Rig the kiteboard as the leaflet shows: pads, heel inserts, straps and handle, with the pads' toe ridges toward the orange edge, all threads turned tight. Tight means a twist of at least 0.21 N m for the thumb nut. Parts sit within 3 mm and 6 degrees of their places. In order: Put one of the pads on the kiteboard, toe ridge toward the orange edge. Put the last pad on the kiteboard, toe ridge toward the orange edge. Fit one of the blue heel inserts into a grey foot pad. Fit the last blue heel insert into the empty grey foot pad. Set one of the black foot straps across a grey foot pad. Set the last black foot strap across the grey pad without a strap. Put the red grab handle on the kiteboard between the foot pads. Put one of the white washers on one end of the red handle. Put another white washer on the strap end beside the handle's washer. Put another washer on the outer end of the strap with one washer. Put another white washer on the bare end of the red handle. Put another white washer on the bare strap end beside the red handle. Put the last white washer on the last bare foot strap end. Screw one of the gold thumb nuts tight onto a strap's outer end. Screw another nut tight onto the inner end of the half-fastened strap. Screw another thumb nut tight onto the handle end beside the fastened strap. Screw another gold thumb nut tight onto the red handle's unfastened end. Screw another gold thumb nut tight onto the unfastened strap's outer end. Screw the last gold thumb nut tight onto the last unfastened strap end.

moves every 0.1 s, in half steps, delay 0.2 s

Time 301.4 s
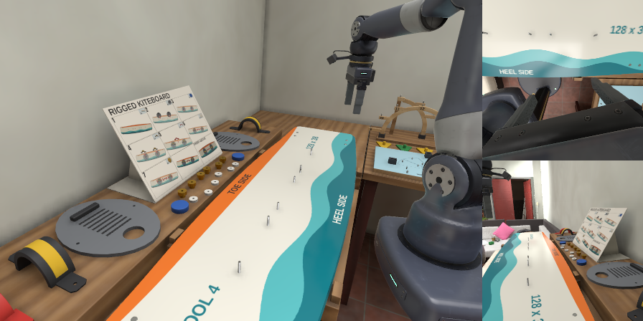C524 R591556479500600499514501599110e609476399

hold
R500494500
R500482500e500482500
R501466498e500464500
R501454498e501456498
R500450500e501458498
R500450500e500458500
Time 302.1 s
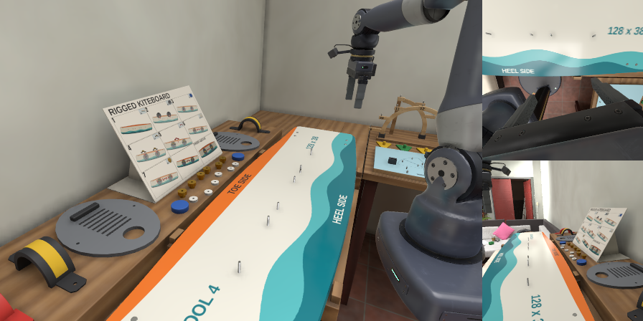C524 R591550479500600499514501599110e609472399

R500456500e500458500
R500458500e500458500
R500466500e499460502
R499478498e499464504
hold
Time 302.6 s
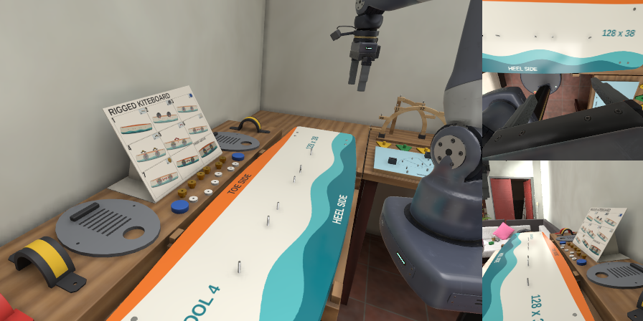C524 R591538479500600499514501599110e609460399

R500500500
hold
hold
hold
B502498498
B509492490
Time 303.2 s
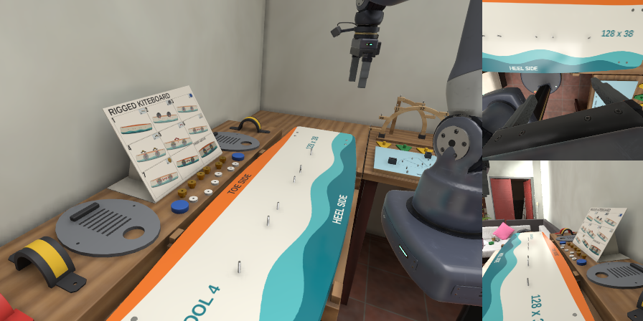C524 R591536479500600499514501599110e609456399

B519482478
B528472467
B535465458
B540460451
B542458449
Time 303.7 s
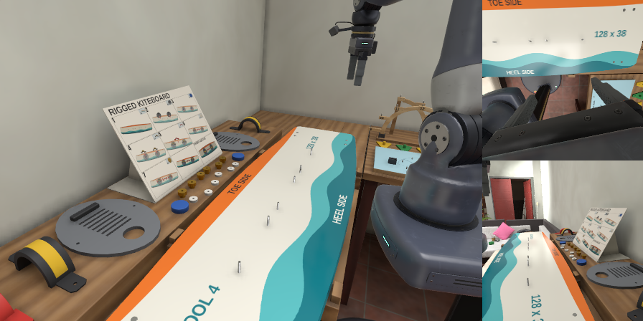C524 R591536488500600500519500598110e604456408

B541458450
B538461454
B533468461
B525476470
B515485482
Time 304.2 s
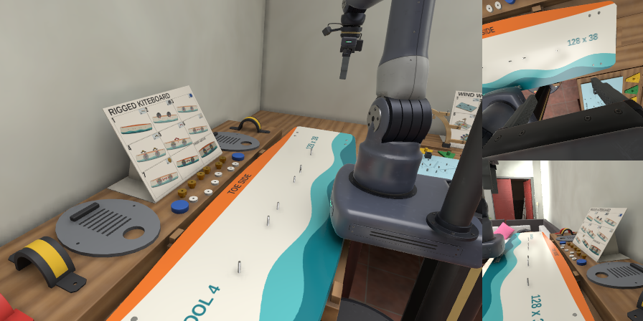C524 R595536522500600499539501592110e591456443

hold
hold
hold
hold
hold
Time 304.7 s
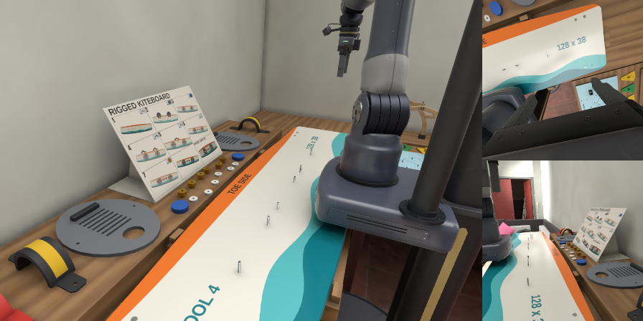C524 R597536529500600499543501590110e590456448

hold
R483512504500508500500
R461528508500516500460
R440546516500526500460
R423558519500536500460
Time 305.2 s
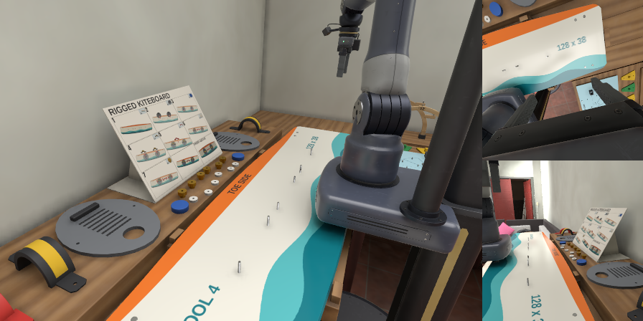C524 R595537529500600499545501589110e590456449

R414566521500544500460
R407570524502550501464
R405574523502552501500
R406574521500554500500
R407574524499556502500
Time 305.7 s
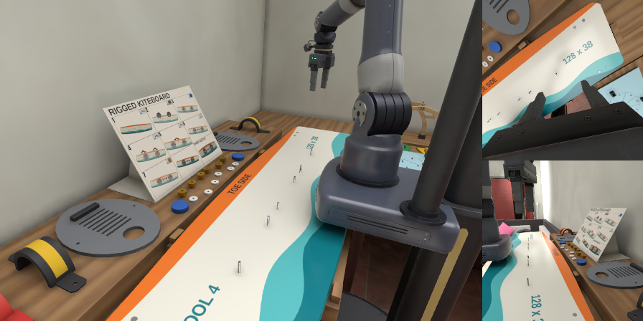C524 R575553534500600499573500568069e585459459

R409574524501556502500
R410576522502556501500
R412576521502556501500
R412578523502556501500
R416578522501552502500
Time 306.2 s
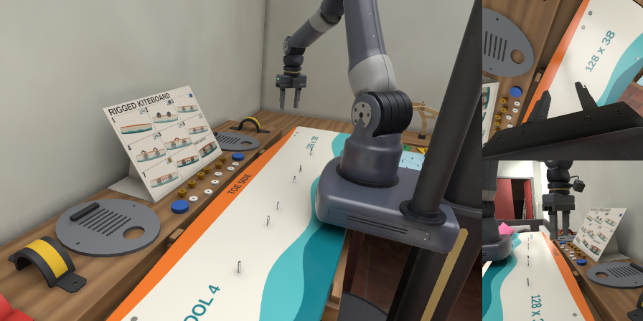C524 R547576540501600499598499517051e569470477

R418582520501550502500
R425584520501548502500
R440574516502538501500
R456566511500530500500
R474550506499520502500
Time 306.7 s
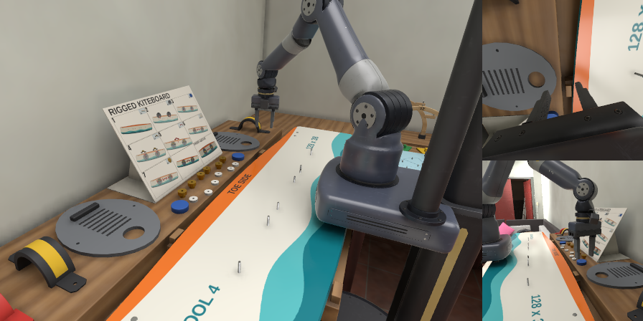C524 R527596545501600499597499474051e557483488

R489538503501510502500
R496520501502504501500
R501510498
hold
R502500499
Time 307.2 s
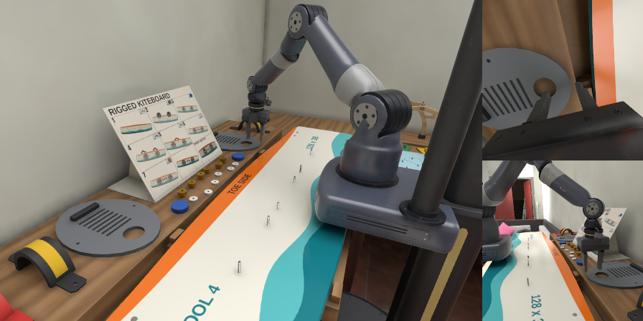C524 R520609547501600499591499458051e551493493

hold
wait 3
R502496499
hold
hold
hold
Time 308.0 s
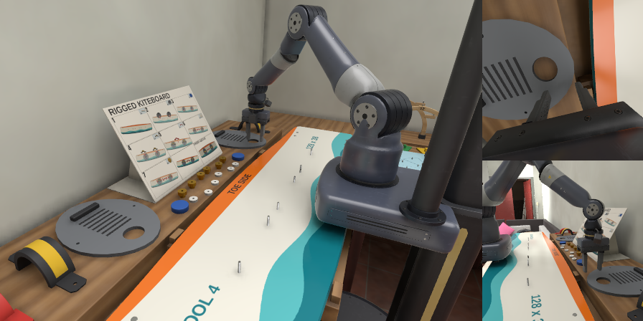C524 R520609547501600499591499458051e551493493

R506486502
R513476507
R527488522
R540508535500502500500
R539528535
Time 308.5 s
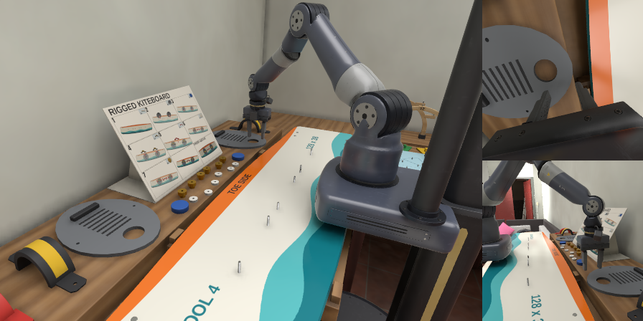C524 R523607549501600499591499459051e553492494

R525538523
R512538509
R506534502
R502522499
R500510500
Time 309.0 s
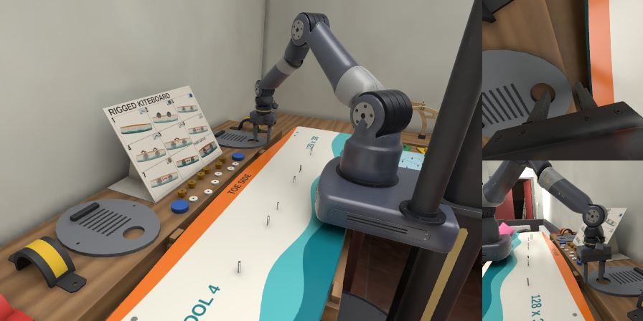C524 R529615555501600499591499458051e555498499

hold
hold
R501498498499500502460
R501498498499500502460
R502498499500500500460
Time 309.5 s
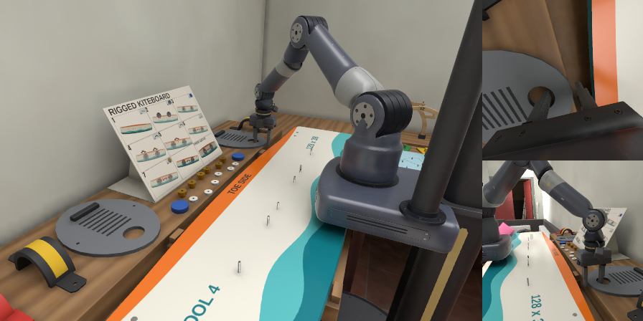C524 R528617555501600499591499458051e554500500

R501498498500500500460
R501498498500500500466
hold
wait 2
R507480489
R512460476
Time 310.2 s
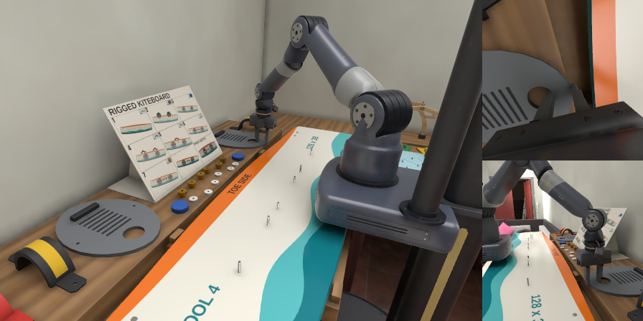C524 R529617555500600499591499458034e555500500

R524448455
R538448433
R548452419
R549458414
R552462410500502500500
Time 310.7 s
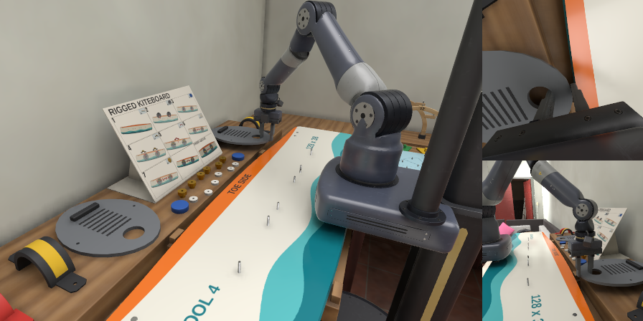C524 R534608546501600499591499458034e558488493

R552464410
R553468408
R549472414499500502500
R545476421
R541480430
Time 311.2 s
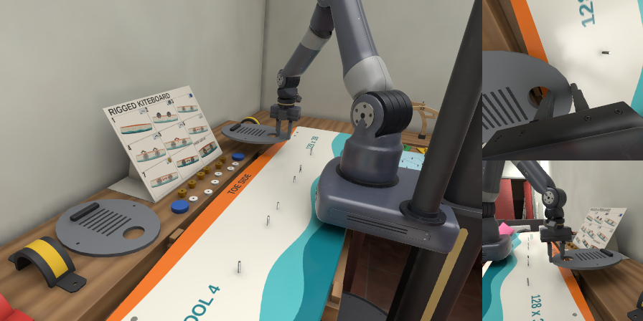C524 R550598520501600499590499457034e569468474

R532488446
R522494462
R511498480
R504502491
hold
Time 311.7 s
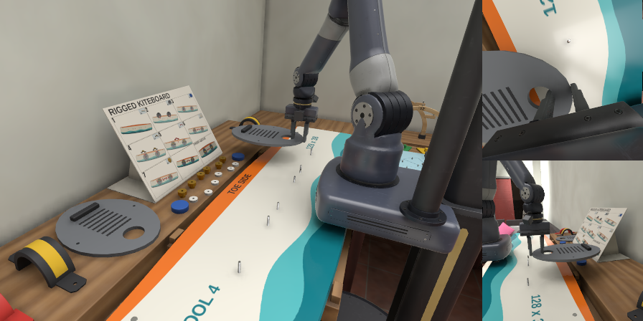C524 R558594506501600499590499457034e574463466

hold
R500498500501500502500
hold
hold
R505484495
